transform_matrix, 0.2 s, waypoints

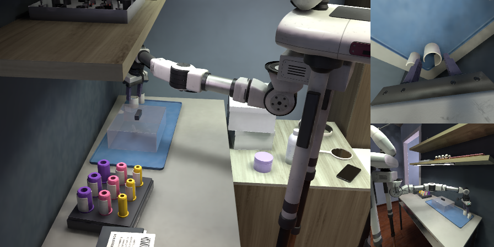R 952 -139 839, 16 -4 -99, 21 98 0, 55. Base. Camera -20 1201 1555, 41 -79 -46, -88 -47 3
matrix: -0.964 0.214 0.156 0.952 0.211 0.977 -0.036 -0.139 -0.160 -0.002 -0.987 0.839; gripper: 0.055
base: 0.000 0.000 0.000

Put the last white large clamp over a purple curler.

matrix: -0.964 0.213 0.157 0.952 0.210 0.977 -0.036 -0.138 -0.161 -0.002 -0.987 0.824; gripper: 0.035
